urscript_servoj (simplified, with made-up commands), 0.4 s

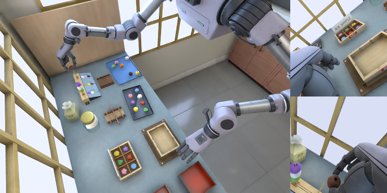R joints 37 11 72 26 -75 -4, 669 -306 987, -2 23 -97, 100 9 0, 13, tips 14 26 124, 22 63 125, 5 45 63, -12 43 55, -28 40 51. L joints -47 55 127 8 -40 48, 307 399 906, 0 0 -100, -100 0 0, 96, tips 15 12 123, 26 -105 124, 5 -106 125, -16 -106 122, -40 -102 103. Torso joints 540. Base. Camera 598 536 1654, -26 -53 -81, -88 47 -2
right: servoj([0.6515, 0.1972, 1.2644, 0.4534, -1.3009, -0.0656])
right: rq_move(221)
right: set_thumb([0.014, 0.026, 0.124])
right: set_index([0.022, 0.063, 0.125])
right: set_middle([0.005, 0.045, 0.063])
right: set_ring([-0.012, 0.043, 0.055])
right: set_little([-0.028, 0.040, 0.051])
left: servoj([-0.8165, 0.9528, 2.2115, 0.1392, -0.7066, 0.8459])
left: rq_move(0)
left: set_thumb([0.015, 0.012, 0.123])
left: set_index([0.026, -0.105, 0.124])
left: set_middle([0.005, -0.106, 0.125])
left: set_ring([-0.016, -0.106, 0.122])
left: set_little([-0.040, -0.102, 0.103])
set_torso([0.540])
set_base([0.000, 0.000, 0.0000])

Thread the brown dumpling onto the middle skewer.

right: servoj([0.6522, 0.1753, 1.2610, 0.4302, -1.2936, -0.0607])
right: rq_move(255)
right: set_thumb([0.016, 0.039, 0.121])
right: set_index([0.021, 0.052, 0.122])
right: set_ring([-0.012, 0.043, 0.056])
right: set_little([-0.027, 0.040, 0.051])
